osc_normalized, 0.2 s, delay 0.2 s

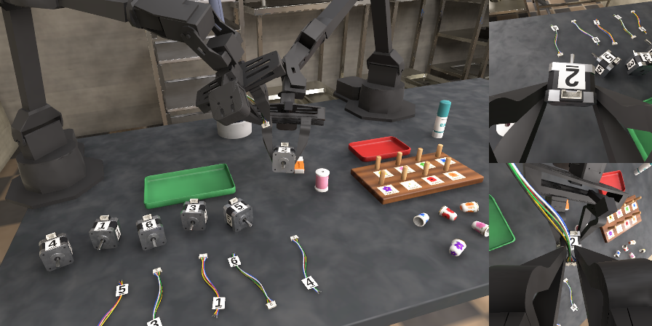R 350 -60 179, -9 51 -85, 44 79 43, 9. L 348 -19 91, 62 -38 -68, -50 -87 4, 42. Camera 865 -287 419, -82 29 -50, 37 93 -6

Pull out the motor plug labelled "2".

[-0.015, -0.018, 0.001, -0.011, -0.138, 0.165, 0.86, -0.032, 0.019, -0.105, 0.044, 0.043, 0.169, -0.13]
